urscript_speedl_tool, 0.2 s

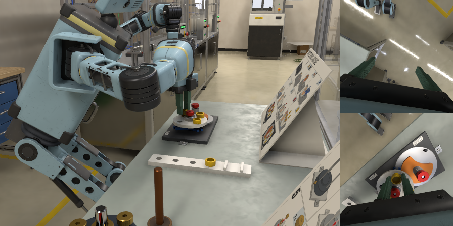R 41 349 1074, 1 100 0, 66 -1 75, 27. L 10 247 1582, 0 100 1, -6 -1 100, 110. Base. Camera 422, 0 32 95, 100 1 0

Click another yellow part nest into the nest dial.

speedl(in_tool([0.001, 0.001, 0.039, -0.03, 0.02, 0.00]), a=5) # right
rq_move(217) # right
speedl(in_tool([0.000, 0.000, 0.000, 0.00, 0.00, 0.00]), a=5) # left
rq_move(0) # left
set_base([0.000, 0.000, 0.00])
